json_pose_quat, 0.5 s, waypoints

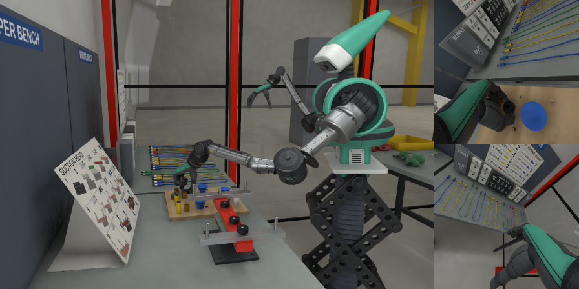R 377 -481 304, 0 0 -100, 100 0 0, 96, tips 15 -12 123, 21 106 124, 4 106 125, -13 107 122, -28 104 102. L 622 157 17, 0 0 -100, -89 45 0, 13, tips 15 -27 124, 15 -67 125, 6 -44 70, -10 -40 62, -21 -40 56. Base. Camera 279 1348 463, 18 -96 -20, -98 -18 1
{"right": {"position": [0.377, -0.481, 0.304], "rotation": [0.002, 0.706, 0.709, -0.001], "gripper": 0.096, "thumb": [0.015, -0.012, 0.123], "index": [0.021, 0.106, 0.124], "middle": [0.004, 0.106, 0.125], "ring": [-0.013, 0.107, 0.122], "little": [-0.028, 0.104, 0.102]}, "left": {"position": [0.622, 0.157, 0.017], "rotation": [0.001, 0.524, -0.851, -0.001], "gripper": 0.013, "thumb": [0.015, -0.027, 0.124], "index": [0.015, -0.067, 0.125], "middle": [0.006, -0.044, 0.070], "ring": [-0.010, -0.040, 0.062], "little": [-0.021, -0.040, 0.056]}, "base": [0.000, 0.000, 0.000]}

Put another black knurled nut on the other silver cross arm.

{"left": {"position": [0.592, 0.196, 0.096], "rotation": [-0.001, 0.557, -0.830, 0.000], "gripper": 0.000, "thumb": [0.016, -0.032, 0.123], "index": [0.016, -0.062, 0.124], "middle": [0.006, -0.044, 0.067], "ring": [-0.010, -0.041, 0.060], "little": [-0.021, -0.040, 0.054]}}
